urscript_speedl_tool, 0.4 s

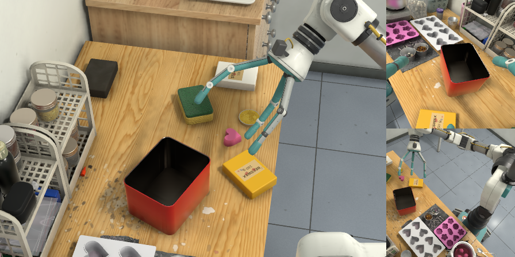R 75 911 851, -64 62 -45, -36 28 89, 159, tips 0 -86 200, 74 43 200, -74 43 200. Camera 1081, 0 73 68, 100 0 0

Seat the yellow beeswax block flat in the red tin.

speedl(in_tool([-0.118, 0.042, 0.018, -0.40, -0.59, 0.86]), a=5)
rq_move(23)
set_thumb([0.000, 0.000, 0.000])
set_index([0.000, 0.000, 0.000])
set_middle([0.000, 0.000, 0.000])
